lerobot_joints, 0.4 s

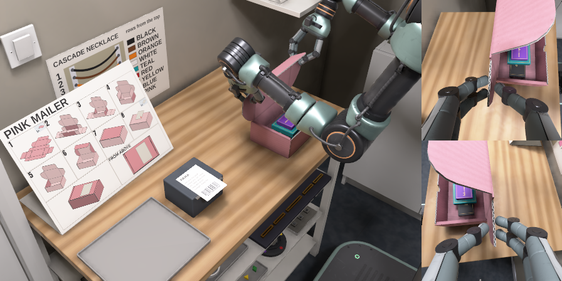R joints 12 4 99 34 -98 10, 512 -140 182, 17 50 -85, 99 -7 15, 8, tips 0 -13 146, 12 13 146, -12 12 147. L joints 13 3 98 34 -99 9, 515 135 182, 16 -50 -85, -99 -5 -15, 7, tips 0 13 145, 12 -12 147, -12 -12 147. Torso joints 854. Base. Camera -62 1018 927, 48 -59 -65, -78 -62 -1
{"right_j1.pos": 11.7, "right_j2.pos": 3.8, "right_j3.pos": 99.4, "right_j4.pos": 34.2, "right_j5.pos": -98.0, "right_j6.pos": 10.3, "right_grip.pos": 7, "right_thumb_x.pos": 0.0, "right_thumb_y.pos": -12.7, "right_thumb_z.pos": 145.6, "right_index_x.pos": 11.5, "right_index_y.pos": 13.2, "right_index_z.pos": 146.3, "right_middle_x.pos": -11.5, "right_middle_y.pos": 12.1, "right_middle_z.pos": 146.8, "left_j1.pos": 12.9, "left_j2.pos": 2.8, "left_j3.pos": 98.1, "left_j4.pos": 33.5, "left_j5.pos": -98.8, "left_j6.pos": 9.1, "left_grip.pos": 6, "left_thumb_x.pos": 0.0, "left_thumb_y.pos": 12.5, "left_thumb_z.pos": 145.3, "left_index_x.pos": 11.5, "left_index_y.pos": -11.6, "left_index_z.pos": 146.7, "left_middle_x.pos": -11.5, "left_middle_y.pos": -11.9, "left_middle_z.pos": 146.7, "t1.pos": 854.0, "forward.pos": 0.0, "left.pos": 0.0, "turn_left.pos": 0.0}

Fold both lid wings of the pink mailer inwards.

{"right_j1.pos": 12.6, "right_j2.pos": 3.3, "right_j3.pos": 98.4, "right_j4.pos": 33.5, "right_j5.pos": -99.2, "right_j6.pos": 17.8, "right_grip.pos": 0, "right_thumb_x.pos": 0.0, "right_thumb_y.pos": -7.6, "right_thumb_z.pos": 145.2, "right_index_x.pos": 11.5, "right_index_y.pos": 7.1, "right_index_z.pos": 146.4, "right_middle_x.pos": -11.5, "right_middle_y.pos": 5.6, "right_middle_z.pos": 146.6, "left_j1.pos": 13.7, "left_j2.pos": 2.5, "left_j3.pos": 97.0, "left_j4.pos": 33.0, "left_j5.pos": -99.7, "left_j6.pos": 16.4, "left_grip.pos": 0, "left_thumb_x.pos": 0.0, "left_thumb_y.pos": 6.1, "left_thumb_z.pos": 145.4, "left_index_x.pos": 11.5, "left_index_y.pos": -4.6, "left_index_z.pos": 146.9, "left_middle_x.pos": -11.5, "left_middle_y.pos": -5.7, "left_middle_z.pos": 146.7, "t1.pos": 854.0, "forward.pos": -0.1, "left.pos": 0.0, "turn_left.pos": 0.0}
